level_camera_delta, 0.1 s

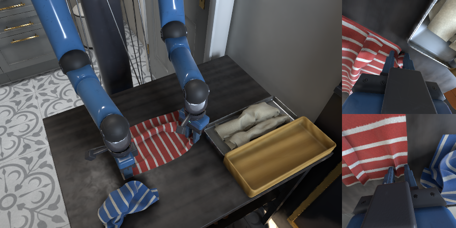R -152 777 426, 0 100 -1, 46 -1 -89, 28. L 73 777 563, 0 100 -1, 73 -1 -68, 26. Base. Camera 790, 0 76 65, 100 1 0

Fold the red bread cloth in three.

R500503500500500500497 L500504500501500500497 B500500500
